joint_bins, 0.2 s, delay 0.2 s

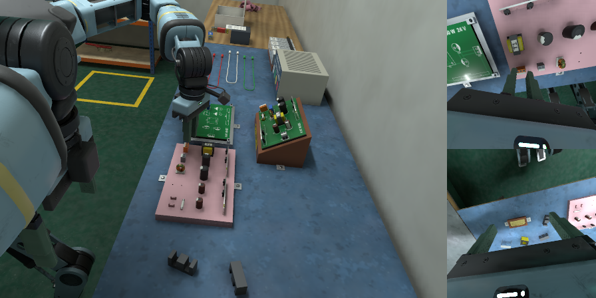R joints 126 47 -69 137 -67 104 -86, 317 -181 221, 0 0 -100, 0 100 0, 110. L joints 134 60 -116 124 -89 76 37, 416 277 59, -1 0 -100, -42 -91 0, 20. Torso joints 391. Base. Camera 499 -446 545, 2 81 -59, 99 5 9

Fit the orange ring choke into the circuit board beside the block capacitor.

128 128 128 128 128 128 128 255 124 110 129 128 126 122 174 46 128 128 128 128
